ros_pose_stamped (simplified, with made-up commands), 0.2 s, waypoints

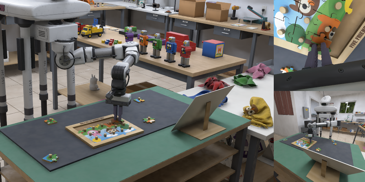R 685 -61 45, 1 0 -100, -91 -41 0, 10. Base. Camera 1732 -1289 750, -57 75 -33, 78 62 5
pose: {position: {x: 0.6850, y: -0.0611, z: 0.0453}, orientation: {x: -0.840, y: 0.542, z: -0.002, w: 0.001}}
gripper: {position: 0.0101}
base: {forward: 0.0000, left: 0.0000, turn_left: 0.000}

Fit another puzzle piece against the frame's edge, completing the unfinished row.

pose: {position: {x: 0.6850, y: -0.0611, z: 0.0393}, orientation: {x: -0.838, y: 0.546, z: -0.002, w: 0.001}}
gripper: {position: 0.0003}
base: {forward: -0.0007, left: -0.0001, turn_left: 0.000}
